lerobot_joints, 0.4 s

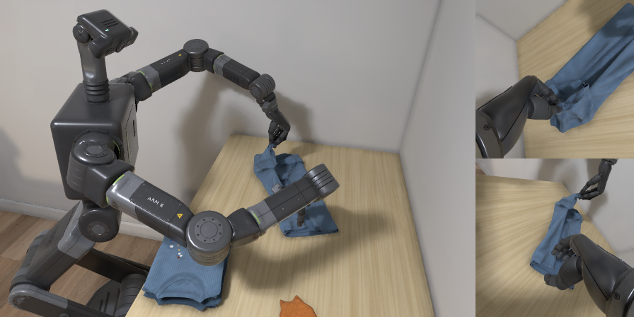R joints 75 36 -61 68 101 -82 -64, 562 -182 79, 0 0 -100, 0 100 0, 45, tips 15 17 124, 21 77 125, 4 77 125, -12 78 122, -28 80 109. L joints 112 36 -113 88 89 -63 45, 563 176 121, -27 4 -96, -95 12 27, 0, tips 14 -40 125, 22 -53 126, 5 -50 125, -13 -47 121, -27 -48 110. Torso joints 245. Base. Camera 300 -960 791, 9 84 -54, 99 -12 -1
{"right_j1.pos": 74.7, "right_j2.pos": 35.6, "right_j3.pos": -60.7, "right_j4.pos": 67.6, "right_j5.pos": 101.0, "right_j6.pos": -82.2, "right_j7.pos": -63.8, "right_grip.pos": 47, "right_thumb_x.pos": 15.1, "right_thumb_y.pos": 16.7, "right_thumb_z.pos": 124.3, "right_index_x.pos": 21.1, "right_index_y.pos": 76.9, "right_index_z.pos": 125.3, "right_middle_x.pos": 3.9, "right_middle_y.pos": 77.3, "right_middle_z.pos": 125.3, "right_ring_x.pos": -12.4, "right_ring_y.pos": 77.7, "right_ring_z.pos": 121.7, "right_little_x.pos": -27.8, "right_little_y.pos": 79.9, "right_little_z.pos": 109.5, "left_j1.pos": 111.7, "left_j2.pos": 36.2, "left_j3.pos": -112.7, "left_j4.pos": 87.8, "left_j5.pos": 88.8, "left_j6.pos": -62.8, "left_j7.pos": 45.4, "left_grip.pos": 0, "left_thumb_x.pos": 14.2, "left_thumb_y.pos": -39.7, "left_thumb_z.pos": 125.3, "left_index_x.pos": 21.7, "left_index_y.pos": -52.8, "left_index_z.pos": 126.4, "left_middle_x.pos": 4.9, "left_middle_y.pos": -50.2, "left_middle_z.pos": 125.4, "left_ring_x.pos": -12.7, "left_ring_y.pos": -46.6, "left_ring_z.pos": 121.2, "left_little_x.pos": -27.2, "left_little_y.pos": -48.4, "left_little_z.pos": 109.5, "t1.pos": 245.3, "forward.pos": 0.0, "left.pos": 0.0, "turn_left.pos": 0.0}

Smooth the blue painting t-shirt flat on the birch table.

{"right_j1.pos": 74.7, "right_j2.pos": 35.6, "right_j3.pos": -60.8, "right_j4.pos": 67.5, "right_j5.pos": 101.0, "right_j6.pos": -82.3, "right_j7.pos": -63.7, "right_grip.pos": 47, "right_thumb_x.pos": 15.2, "right_thumb_y.pos": 16.1, "right_thumb_z.pos": 124.3, "right_index_x.pos": 20.9, "right_index_y.pos": 76.4, "right_index_z.pos": 125.3, "right_middle_x.pos": 4.0, "right_middle_y.pos": 77.3, "right_middle_z.pos": 125.4, "right_ring_x.pos": -12.5, "right_ring_y.pos": 77.6, "right_ring_z.pos": 121.7, "right_little_x.pos": -27.8, "right_little_y.pos": 79.1, "right_little_z.pos": 109.2, "left_j1.pos": 115.0, "left_j2.pos": 40.7, "left_j3.pos": -112.8, "left_j4.pos": 100.8, "left_j5.pos": 83.8, "left_j6.pos": -64.3, "left_j7.pos": 55.7, "left_grip.pos": 0, "left_thumb_x.pos": 19.8, "left_thumb_y.pos": -80.6, "left_thumb_z.pos": 102.9, "left_index_x.pos": 18.6, "left_index_y.pos": -28.4, "left_index_z.pos": 115.3, "left_middle_x.pos": 5.0, "left_middle_y.pos": -40.2, "left_middle_z.pos": 119.9, "left_ring_x.pos": -12.7, "left_ring_y.pos": -46.5, "left_ring_z.pos": 121.2, "left_little_x.pos": -27.1, "left_little_y.pos": -48.4, "left_little_z.pos": 109.5, "t1.pos": 245.0, "forward.pos": 0.1, "left.pos": 0.0, "turn_left.pos": 0.0}
